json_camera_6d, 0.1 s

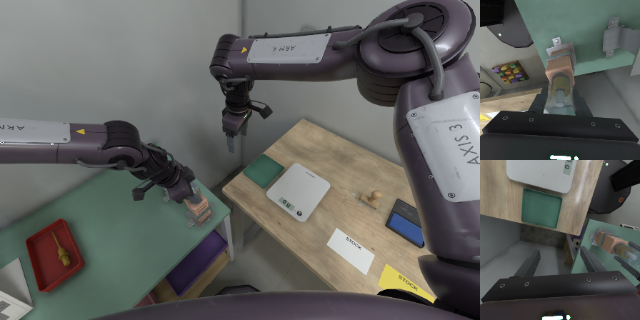R -7 -67 622, -1 64 77, -43 69 -58, 80. L -143 103 589, 31 48 82, -45 -69 57, 46. Base. Camera 647, 0 -64 -77
{"right": {"position": [-0.007, -0.067, 0.622], "rotation": [0.903, 0.334, -0.270, -0.429, 0.695, -0.577], "gripper": 0.080}, "left": {"position": [-0.143, 0.103, 0.589], "rotation": [-0.840, 0.543, 0.000, -0.446, -0.690, 0.569], "gripper": 0.046}, "base": [0.000, 0.000, 0.000]}

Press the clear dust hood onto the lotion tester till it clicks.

{"right": {"position": [-0.007, -0.067, 0.623], "rotation": [0.904, 0.333, -0.268, -0.427, 0.696, -0.577], "gripper": 0.080}, "left": {"position": [-0.143, 0.103, 0.588], "rotation": [-0.839, 0.543, 0.000, -0.447, -0.690, 0.570], "gripper": 0.033}, "base": [0.000, 0.000, 0.000]}
